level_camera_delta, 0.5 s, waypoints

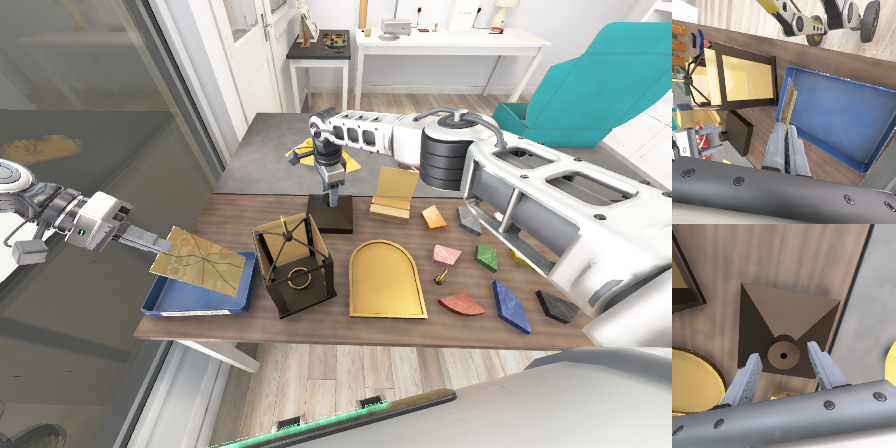R -19 448 481, 1 100 0, -36 0 93, 58. L -337 365 243, 64 77 2, -77 64 -2, 2. Base. Head -11 50. Camera 1340, 0 77 64, 100 0 0

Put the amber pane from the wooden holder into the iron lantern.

R554409503499524500482 L500499500500500500498 B500500500
